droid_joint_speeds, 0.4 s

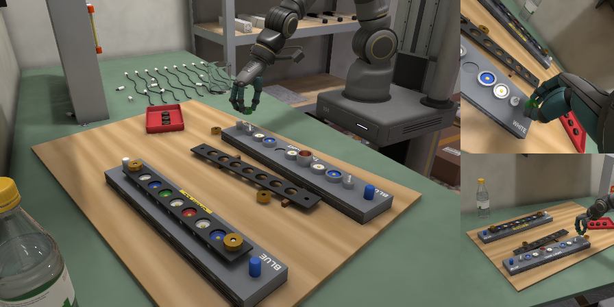R joints 21 13 29 114 -19 17 15, 521 65 100, 1 -1 -100, 99 13 1, 17, tips 13 22 104, 18 52 105, 3 52 105. Torso joints 462. Base. Camera 909 783 411, -38 -80 -47, -90 44 -3

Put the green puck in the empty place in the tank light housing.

[0.05, -0.05, 0.05, 0.07, 0.08, -0.02, -0.08, 0.97, 0.000, 0.000, 0.000, 0.000, 0.000, 0.000, 0.000, 0.000, 0.000, 0.000, 0.000, 0.000, 0.000]
